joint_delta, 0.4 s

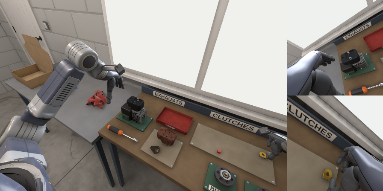R joints 58 80 -101 73 56 -48 47, 615 -390 902, 1 0 -100, 95 -30 1, 25, tips 16 19 106, 16 74 108, 6 44 74, -10 40 66, -22 39 59. L joints 57 76 -50 100 60 -98 25, 518 303 1126, 0 0 -100, -100 0 0, 96, tips 15 12 123, 21 -106 124, 4 -106 125, -13 -107 122, -28 -104 102. Torso joints 600. Base. Camera 116 29 1475, 75 27 -61, 34 -94 0

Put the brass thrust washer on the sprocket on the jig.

R495485496486484513502501t500500500i500500500m500500499r500500500l501500499 B500500500
